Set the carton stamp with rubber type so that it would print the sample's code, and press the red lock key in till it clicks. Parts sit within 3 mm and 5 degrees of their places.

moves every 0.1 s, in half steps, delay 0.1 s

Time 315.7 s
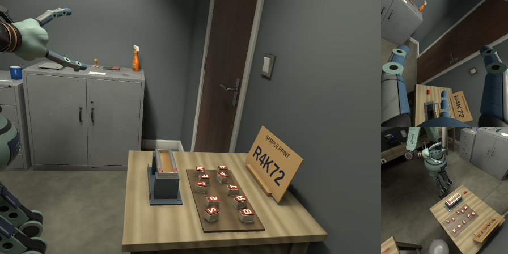C521 R416523429528509596590464477142t500418647i571541647m429541647e366460426

hold
B502498498
B507493492
B514487485
B520480478
B526474472
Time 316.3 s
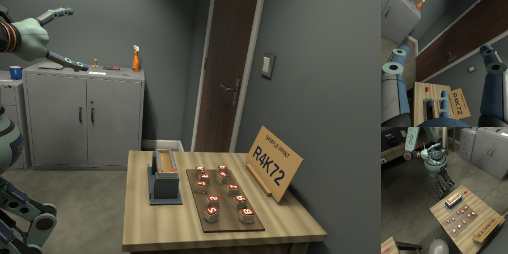C521 R421523423532509594589464473142t500418647i571541647m429541647e371460422

B530469466
B532467463
B533465462
B533466462
B532467463
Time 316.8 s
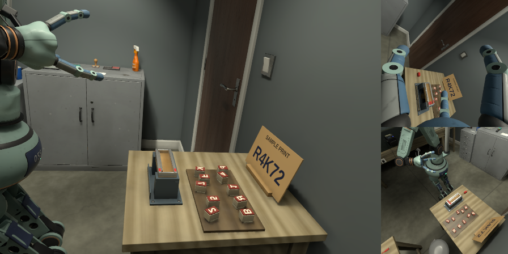C521 R440523401545509589585464461142t500418647i571541647m429541647e389460407

B529470467
B525474472
B520479477
B515485483
B508492491
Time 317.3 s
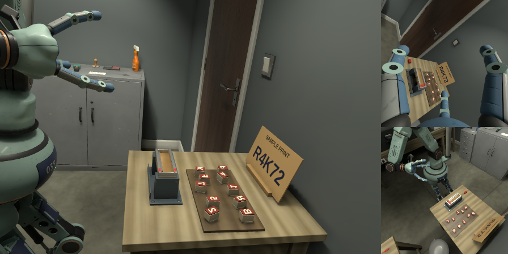C521 R451523383554509584580464453142t500418647i571541647m429541647e401460394

hold
hold
hold
hold
hold
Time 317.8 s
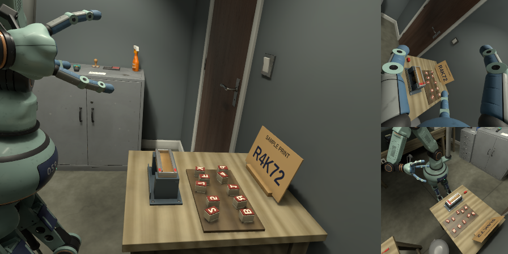C521 R451523382554509584580464452142t500418647i571541647m429541647e402460394

R504514507493492504500t500511500i491495500m509495500
R505530518486486506500t500512500i490494500m510494500
R508540523479480508500t500511500i491495500m509495500
R508544523474476509500t500507499i491495499m509495499
R506546521474476509500t500506500i491495500m509495500
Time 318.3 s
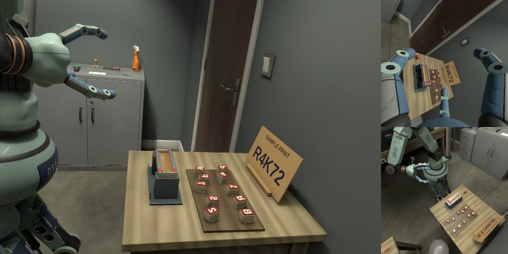C521 R452532387540525588588463470120t500432647i559534647m441534647e405460395

R503546518472474509500t500505500i491495500m509495500
R502544515473474507500t500506500i490494500m510494500
R502542513474474505500t500507500i490494500m510494500
R502542509472474504500t500508500i490494500m510494500
R501538504472474504500t500508500i490494500m510494500
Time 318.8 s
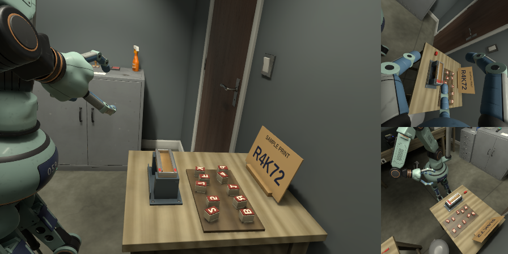C521 R452545391516549586594465502091t500442647i544526647m456526647e409461398

R502536501474474503500t500508500i490494500m510494500
R505534497475472501500t500508500i489494500m511494500
R506532495473472498500t500508500i489494500m511494500
R506530493473472498500t500511500i491495500m509495500
R507528492473472498500t500512500i495497500m505497500
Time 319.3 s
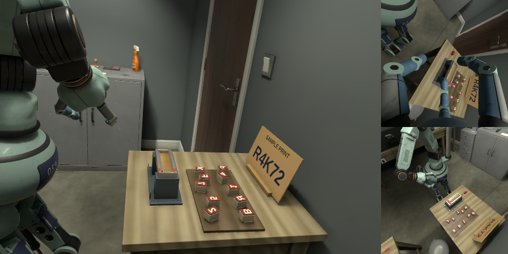C521 R452555390495569572589470535060t500455647i529517647m471517647e413461401

R510526488476472497500t500512500i497498500m503498500
R512524487476472497500t500502499i498499499m502499499
R515522486476470495500t500508498i488493496m512493496
R517518484476470495500t500505500i499500500m501500500
R519516485476470495500t500504501
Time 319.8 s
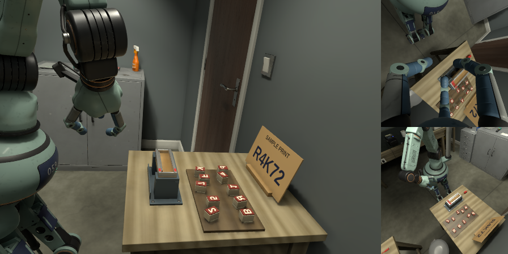C521 R455562385480583551574478564038t500468646i521512645m479512645e417462405

R523514484477470493500t500500501i503502501m497502501
R526512483478470491500t500501500i503501500m497501500
R530510482478470491500i502501500m498501500
R532508484478472491500
R536506485479470492500
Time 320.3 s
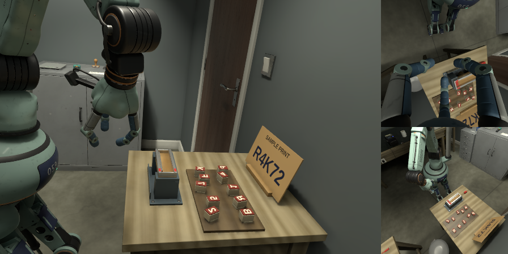C521 R463565380475593526551490585044t500469646i526515646m474515646e419462409

R537502486479470492500
R539500487479470492500
R543498488480468490500
R547496489480468490500
R548494493482470491500
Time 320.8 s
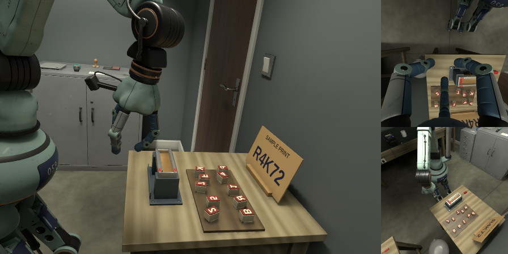C521 R474565375479598501523504597045t500470646i526515646m474515646e421462413

R551492496482468491500
R553490497483468489500
R554488499481468488500
R557486504483468489500
R558482509483468489500
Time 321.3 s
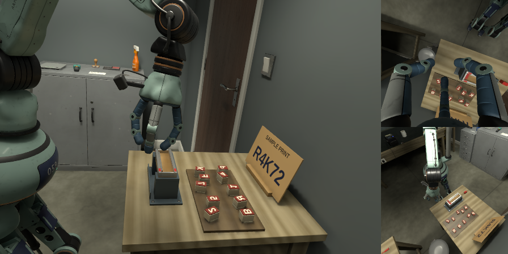C521 R490562374491597479494520598045t500470646i526515646m474515646e423462417

R559480511483468489500
R560478516483468489500
R561478518484468489500
R562476522484468489500
R562474524485468487500
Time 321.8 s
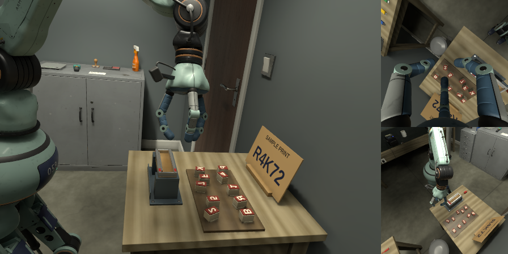C521 R507556378510593464468537587045t500470646i526515646m474515646e424462421

R560472530485468487500
R557474531484470489500
R552476530486472490500
R540480526490478491500
R521488514495488494500
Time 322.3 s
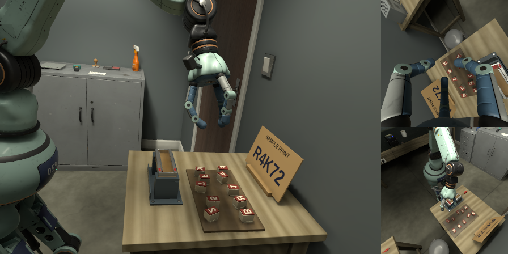C521 R522549386529586458451551570045t500470646i526515646m474515646e424462425

hold
R500500500
hold
hold
R498510499e500508500
R498522499e500522500
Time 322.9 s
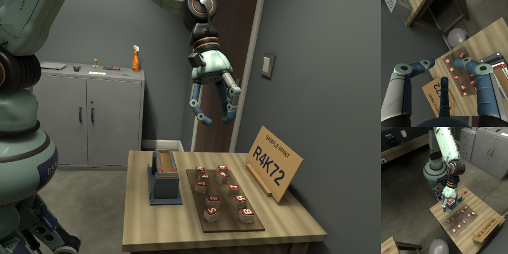C521 R523549387530585458450552569045t500470646i526515646m474515646e424463425

R498532499e498538499
R498538499500500500500e498548501
R498548499e500552500
R500546500e500548500
R502540501e500544500
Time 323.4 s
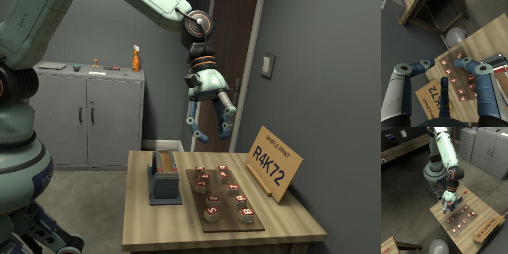C521 R523561386530586458450552569045t500470646i526515646m474515646e424475425

R502538501e500542500
R500538500e500542500
R500540500e500542500
R502538501e500540500
R502538501e502540501
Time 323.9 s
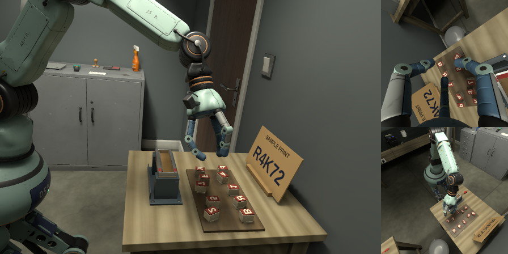C521 R523572387530586458450552569045t500470646i526515646m474515646e424487426

R502540501e502540501
R500540500e500540500
R500542500e502540501
R500542500e502540501
R502540501e502540501
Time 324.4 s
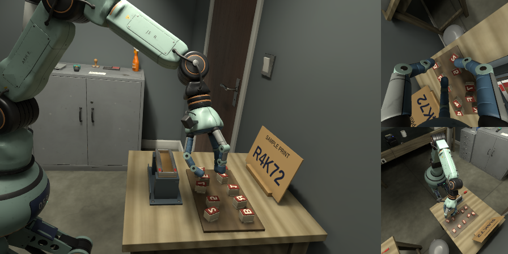C521 R523584387530586458450552569045t500470646i526515646m474515646e424498426

R500538500e499540502
R500532500e498538501
R500518500e496528501
hold
hold
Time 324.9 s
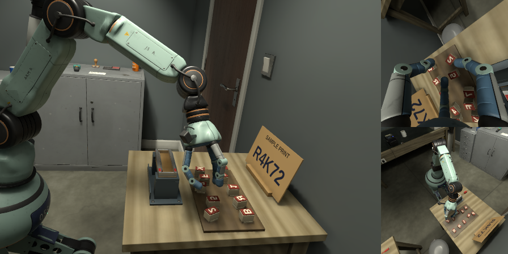C521 R523590387530586458450552569045t500470646i526515646m474515646e424506426

hold
hold
hold
R504514495
R508526488
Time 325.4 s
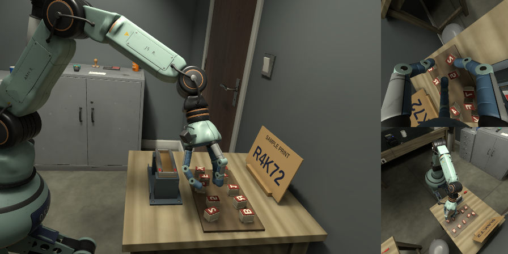C521 R523591386530586458450552569045t500470646i526515646m474515646e424506426

R511534484
R510540486
R510544486501498498500
R510542486
R508538488
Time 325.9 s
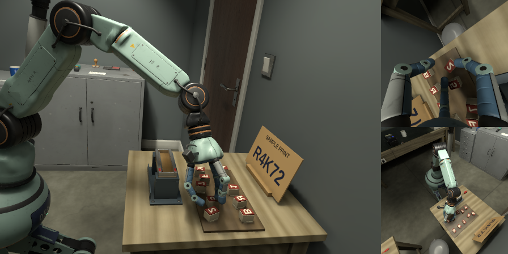C521 R526602382531586458450552569045t500470646i526515646m474515646e430510424

R507532490
R506524493
R504516495
hold
hold
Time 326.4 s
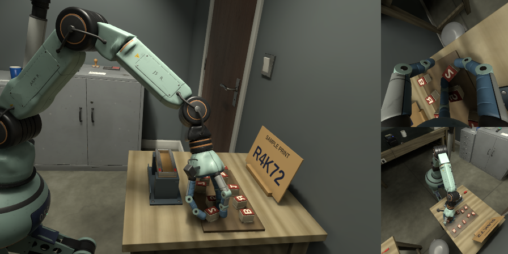C521 R528608380531585458450552569045t500470646i526515646m474515646e433512423

hold
Rt500505500i496498500m504498500
hold
Rt500505500i496498500m504498500
Rt500503500i496498500m504498500
Rt500502499i497498499m503498499
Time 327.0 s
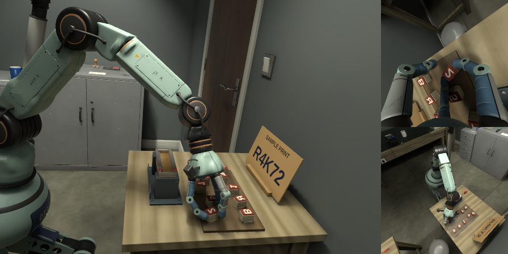C521 R528607380531585458450552569036t500475646i523513647m477513647e433512423

Rt500503499i495497498m505497498
Rt500504499i494497498m506497498
hold
hold
hold
R500498500
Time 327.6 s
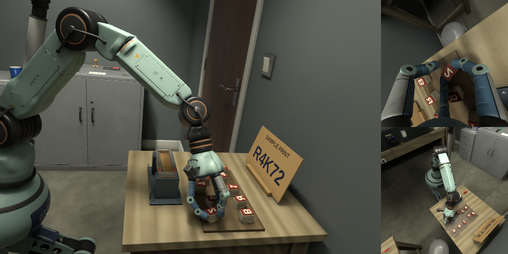C521 R528608380531585458450552569031t500480645i522511646m478511646e433512423

R500494500
R500486500t500497501i498501500m502501500
R500478500i498501501
R500472500i497501500m503501500
R500466500
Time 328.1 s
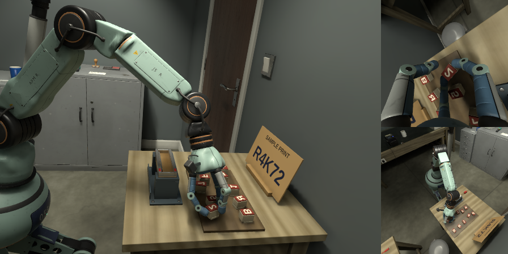C521 R528603380531585458450552569034t500477646i523512647m478512647e431511423

R500468500i496500499m504500500
R500476500i495500499
R500484500m505499499
R500492500i495499499
Ri495499499m506499499
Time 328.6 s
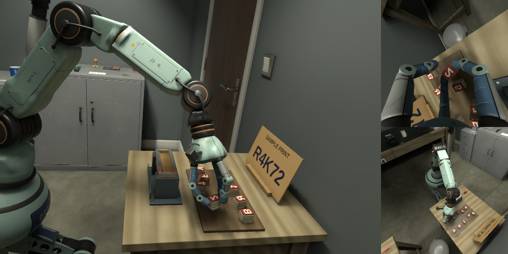C521 R528597380531585458450552569034t500477646i522513647m478513648e429510424

Ri494499498m506499498
Ri494498498
R499490502500502500500m507498498
R496474507500506500500i493498498
R484460518500510500500m507498498
